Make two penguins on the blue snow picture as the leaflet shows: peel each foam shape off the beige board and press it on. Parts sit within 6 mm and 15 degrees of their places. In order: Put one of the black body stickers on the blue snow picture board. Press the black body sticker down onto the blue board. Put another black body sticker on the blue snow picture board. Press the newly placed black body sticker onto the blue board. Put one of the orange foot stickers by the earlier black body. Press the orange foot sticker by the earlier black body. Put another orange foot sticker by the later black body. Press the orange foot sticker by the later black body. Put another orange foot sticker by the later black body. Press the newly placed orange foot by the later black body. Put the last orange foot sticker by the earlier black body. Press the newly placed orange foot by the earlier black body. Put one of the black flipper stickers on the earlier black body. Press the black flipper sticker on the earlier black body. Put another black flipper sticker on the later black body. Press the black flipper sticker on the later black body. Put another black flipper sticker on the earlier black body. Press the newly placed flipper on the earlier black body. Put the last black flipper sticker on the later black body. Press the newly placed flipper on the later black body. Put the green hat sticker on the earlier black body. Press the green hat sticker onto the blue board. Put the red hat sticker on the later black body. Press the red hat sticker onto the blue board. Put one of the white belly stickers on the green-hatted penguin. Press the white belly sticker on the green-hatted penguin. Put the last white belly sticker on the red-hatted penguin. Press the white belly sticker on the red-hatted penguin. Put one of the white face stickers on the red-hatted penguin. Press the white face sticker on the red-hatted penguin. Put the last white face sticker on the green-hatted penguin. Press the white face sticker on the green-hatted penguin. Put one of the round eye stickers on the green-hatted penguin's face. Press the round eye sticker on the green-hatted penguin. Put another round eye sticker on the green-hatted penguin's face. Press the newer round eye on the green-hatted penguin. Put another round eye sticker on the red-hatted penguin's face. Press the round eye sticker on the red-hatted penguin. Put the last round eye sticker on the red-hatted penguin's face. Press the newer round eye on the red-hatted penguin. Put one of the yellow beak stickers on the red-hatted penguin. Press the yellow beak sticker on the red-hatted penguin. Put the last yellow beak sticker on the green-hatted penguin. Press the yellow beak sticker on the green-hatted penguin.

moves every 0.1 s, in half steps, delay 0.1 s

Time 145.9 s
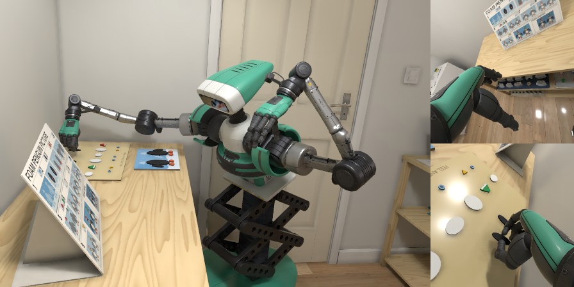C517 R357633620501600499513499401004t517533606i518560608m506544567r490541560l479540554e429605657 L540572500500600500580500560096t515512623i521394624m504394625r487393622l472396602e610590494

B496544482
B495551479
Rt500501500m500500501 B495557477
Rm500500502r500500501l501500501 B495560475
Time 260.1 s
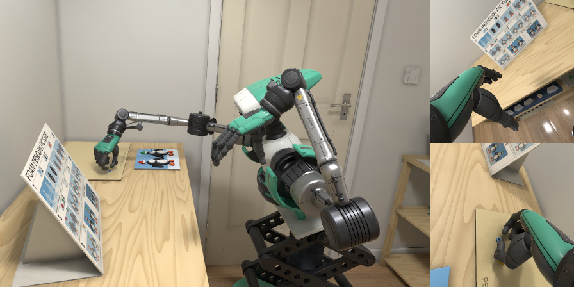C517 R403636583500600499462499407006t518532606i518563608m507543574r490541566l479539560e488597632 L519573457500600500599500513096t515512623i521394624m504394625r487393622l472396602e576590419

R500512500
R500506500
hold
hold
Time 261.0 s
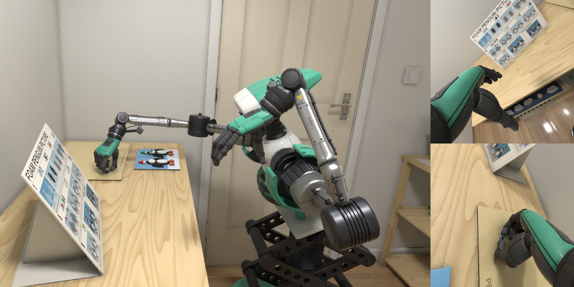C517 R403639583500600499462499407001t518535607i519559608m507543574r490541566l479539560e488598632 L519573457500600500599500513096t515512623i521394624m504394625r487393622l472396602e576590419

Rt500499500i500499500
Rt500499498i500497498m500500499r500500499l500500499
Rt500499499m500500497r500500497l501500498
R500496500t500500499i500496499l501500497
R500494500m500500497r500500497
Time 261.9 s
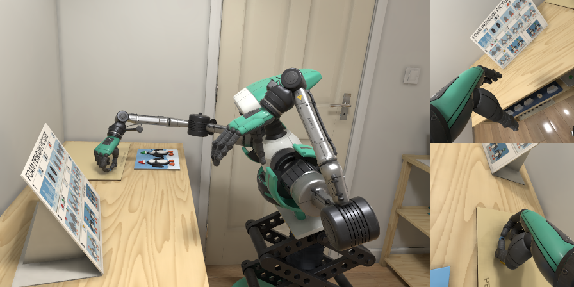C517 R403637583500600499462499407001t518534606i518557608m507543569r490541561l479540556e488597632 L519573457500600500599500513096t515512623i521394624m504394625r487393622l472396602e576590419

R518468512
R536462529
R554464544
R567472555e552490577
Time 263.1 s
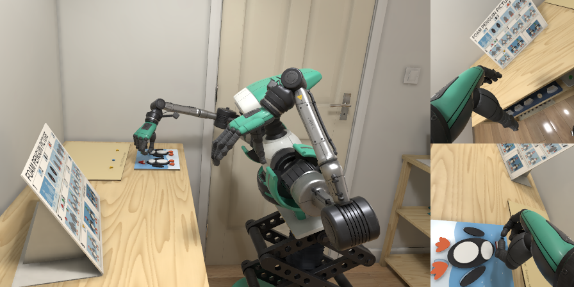C517 R436628610499600499463499407001t517534606i518557608m507543569r490541561l479540555e518596664 L519573457500600500599500513096t515512623i521394624m504394625r487393622l472396602e576590419

hold
hold
hold
R500512500
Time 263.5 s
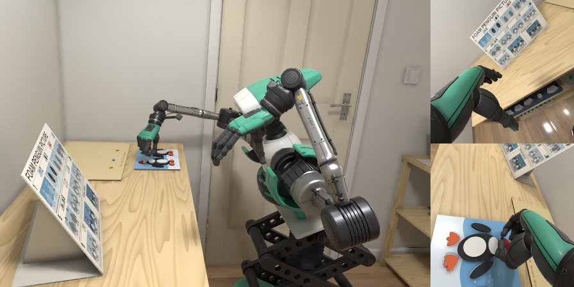C517 R438629612500600499463499407001t517534606i518557608m507543569r490541561l479540555e521596666 L519573457500600500599500513096t515512623i521394624m504394625r487393622l472396602e576590419

R501526503
R501528503
R500522500
R501516498
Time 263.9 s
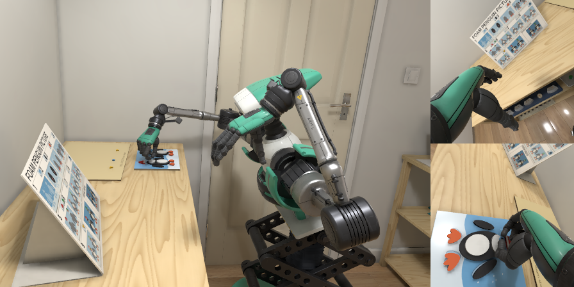C517 R438634612500600499463499407001t517534606i518557608m507543569r490541561l479540555e522597666 L519573457500600500599500513096t515512623i521394624m504394625r487393622l472396602e576590419

R500510500
R500504500500502500500
Rt500502499
Rt500501500i500499500
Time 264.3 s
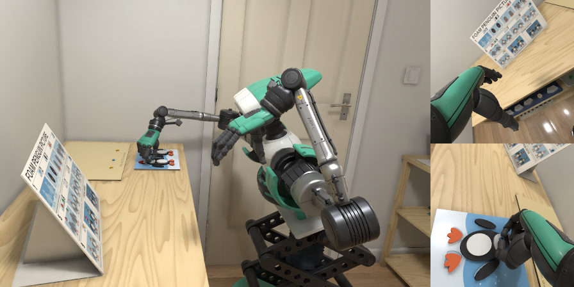C517 R438636612500600499462499407001t517534606i518557608m507543569r490541561l479540555e522598667 L519573457500600500599500513096t515512623i521394624m504394625r487393622l472396602e576590419

Rt500499500i500501500
Rt500498500i500502500
Rt500497500i500503500
hold
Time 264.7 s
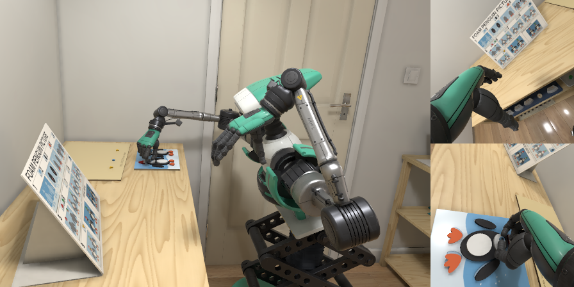C517 R438636612500600499462499407002t517533606i518558608m507543569r490541561l479540555e522598667 L519573457500600500599500513096t515512623i521394624m504394625r487393622l472396602e576590419

R500496500t500500501i499503500m500500502r500500502l500500502
R500486500507500497500t500501500m500500504l500499503
R501476503512500496500t500501500m500500504r500500502
R505480511512500496500r500500502l501499502
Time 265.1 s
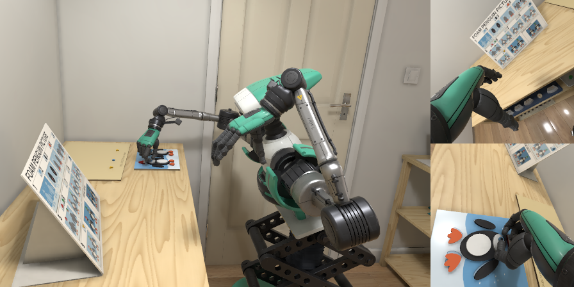C517 R438634612501600502462502407005t517533606i518561608m507543571r490541563l478540558e521597666 L519573457500600500599500513096t515512623i521394624m504394625r487393622l472396602e576590419

R508494520511500495500m500500502r500500502
R506504516
R501508506r500499501l500500501
R500510500r500499501
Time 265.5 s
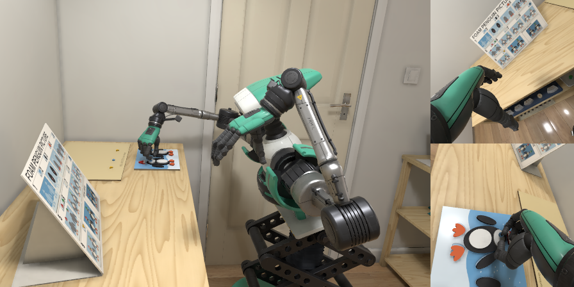C517 R440633616504600508462509408005t517533606i518562608m507543574r490541565l479539559e521597666 L519573457500600500599500513096t515512623i521394624m504394625r487393622l472396602e576590419

R501510498
R502510501
R502510501
hold
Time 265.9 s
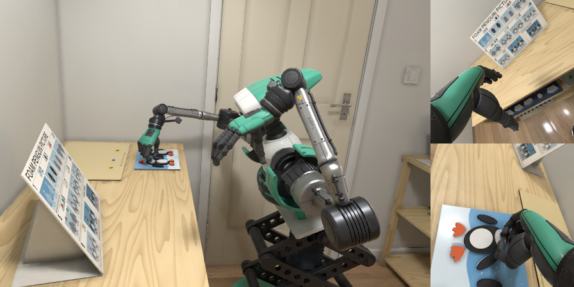C517 R440635615503600508462508408004t517533606i518561607m507543574r490540566l479539560e521597666 L519573457500600500599500513096t515512623i521394624m504394625r487393622l472396602e576590419

Ri500500501
hold
hold
R502508501
R502510501i500501502
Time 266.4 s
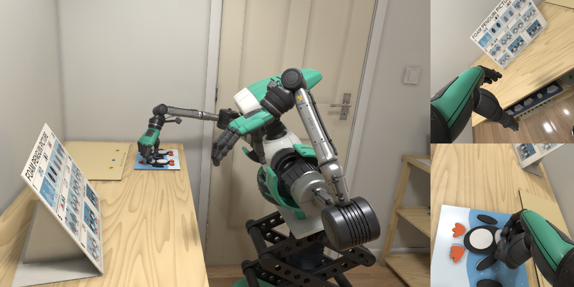C517 R439635615503600507462508408004t517533606i518561607m507543574r490540566l479539560e521597666 L519573457500600500599500513096t515512623i521394624m504394625r487393622l472396602e576590419

hold
hold
R503498502
R501484503t500499500i499503503
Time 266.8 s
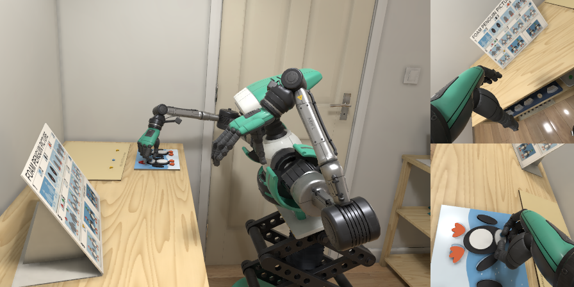C517 R440635615503600508462508408004t517533606i518561607m507543574r490540566l479539560e521597666 L519573457500600500599500513096t515512623i521394624m504394625r487393622l472396602e576590419

R486470503500504500500i499503502
R466462501499512502500i499501500
R437468500498524503500i500500499e464484478
R412478501498532503500
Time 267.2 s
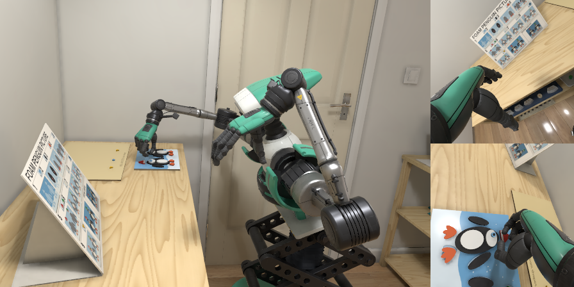C517 R435629616503600507456508410006t517532606i518563609m507543574r490540566l479539560e518596665 L519573457500600500599500513096t515512623i521394624m504394625r487393622l472396602e576590419

R402490501497536505500
R401500500495538504500
R400508502497538505500
R402514501497536505500
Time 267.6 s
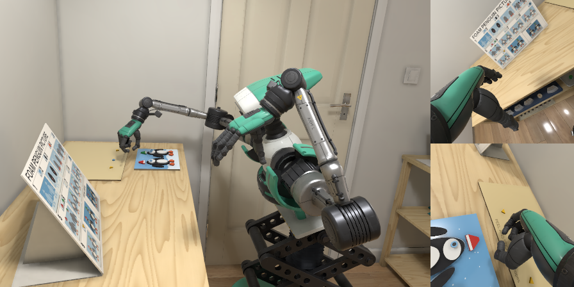C517 R414627616503600502434504425006t517532606i518563608m507543574r490540566l479539560e507594657 L519573457500600500599500513096t515512623i521394624m504394625r487393622l472396602e576590419

R421522502497530505500e460498459
R444526501498522506500
R470516501
R490506500501504503500
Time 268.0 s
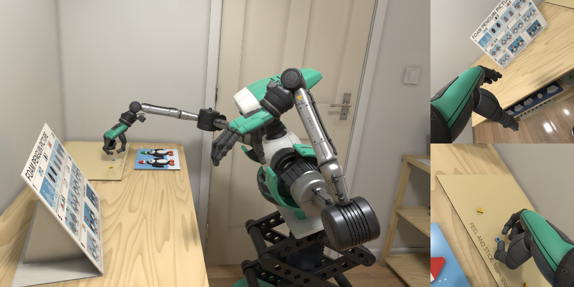C517 R399632616501600500421501439006t517532606i518563608m507543574r490540566l479539560e498595647 L519573457500600500599500513096t515512623i521394624m504394625r487393622l472396602e576590419

R499500502
hold
R500504500
R500514500
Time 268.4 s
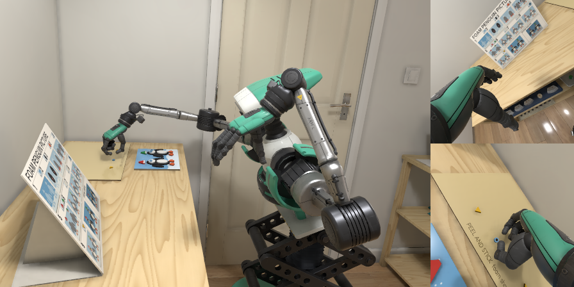C517 R398632616500600500421500439006t517532606i518563608m507543574r490540566l479539560e498595647 L519573457500600500599500513096t515512623i521394624m504394625r487393622l472396602e576590419

R497526501499498502500
R497528501
R500522500
R503516499
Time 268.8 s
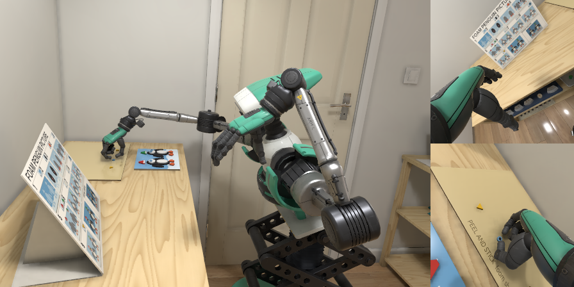C517 R398638616500600500421499438006t517532606i518563608m507543574r490540566l479539560e498597647 L519573457500600500599500513096t515512623i521394624m504394625r487393622l472396602e576590419

R502510501
hold
hold
Rt500503500i500497500
R500500500t500505500i501494500
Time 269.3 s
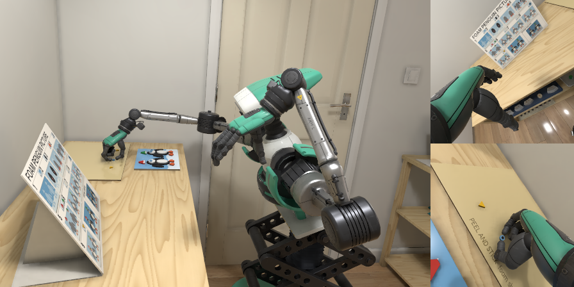C517 R398639616499600500421499438005t517532606i518562608m507543574r490540566l479539560e498598648 L519573457500600500599500513096t515512623i521394624m504394625r487393622l472396602e576590419

hold
Ri501494500
Rt500497500i500498499
Rt500499499i500497498m500500498r500500499l500500498
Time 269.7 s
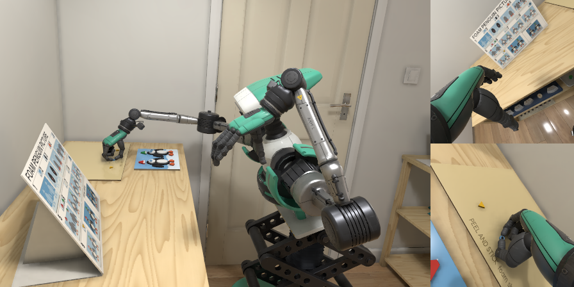C517 R398639616499600499421499438000t517535607i518558609m507543574r490540566l479539560e498598647 L519573457500600500599500513096t515512623i521394624m504394625r487393622l472396602e576590419

Rm500500497r500500497
Rt500502499m500500497l501500497
R500496500i500498499m500500497r500500497
R500494500r500501498l501501498
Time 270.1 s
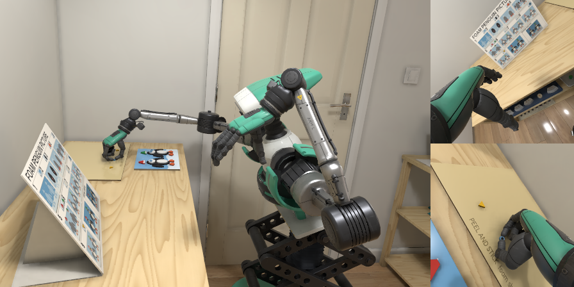C517 R398639616500600500421499438001t517534606i518557608m507543571r490540563l479539557e498598647 L519573457500600500599500513096t515512623i521394624m504394625r487393622l472396602e576590419

R500490500m500501498
R500488500r500501499l500501499
R503484499
R514474500t500502499
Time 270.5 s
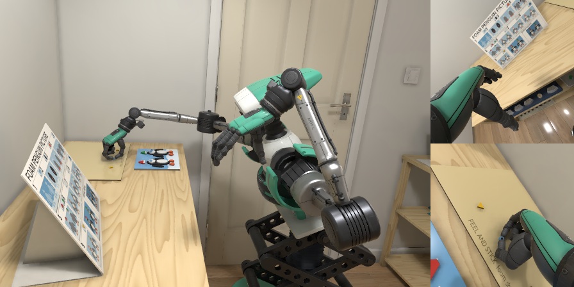C517 R398637616500600500421499438001t517534606i519557608m507544569r490541561l479540555e498597647 L519573457500600500599500513096t515512623i521394624m504394625r487393622l472396602e576590419

R530462501
R557458502
R583464503
R597474503e577492565
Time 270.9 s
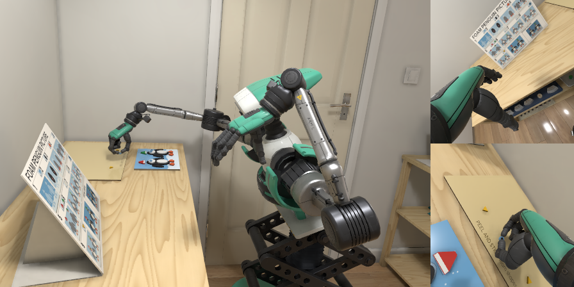C517 R407630616499600500421499439001t517534606i519557608m507544568r490541561l479540555e503595653 L519573457500600500599500513096t515512623i521394624m504394625r487393622l472396602e576590419

R601484504e583494559
R603494502
R600498503
R581512502
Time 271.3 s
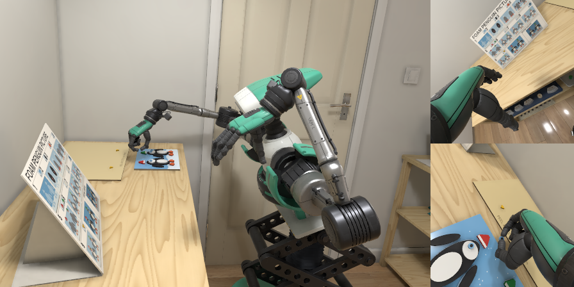C517 R428627617498600500421498439001t517534606i519557608m507544568r490541561l479540555e520594665 L519573457500600500599500513096t515512623i521394624m504394625r487393622l472396602e576590419

R558516501
R530512499
R510504500
hold
